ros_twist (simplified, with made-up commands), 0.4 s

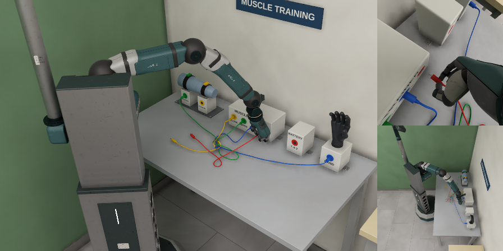R 250 -599 51, 50 23 -83, -59 -61 -53, 1, tips 17 35 106, 19 56 108, 7 45 63. Base. Camera -1363 -349 1228, 83 3 -56, 0 -100 -6

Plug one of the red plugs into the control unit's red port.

twist: {linear: {x: 0.006, y: -0.008, z: 0.000}, angular: {x: -0.03, y: 0.01, z: 0.11}}
gripper: {position: 0.001}
thumb: {thumb_x: 0.000, thumb_y: -0.006, thumb_z: 0.004}
index: {index_x: -0.001, index_y: 0.005, index_z: 0.004}
middle: {middle_x: 0.000, middle_y: 0.000, middle_z: 0.000}
cmd_vel: {linear: {x: 0.000, y: 0.000}, angular: {z: 0.000}}
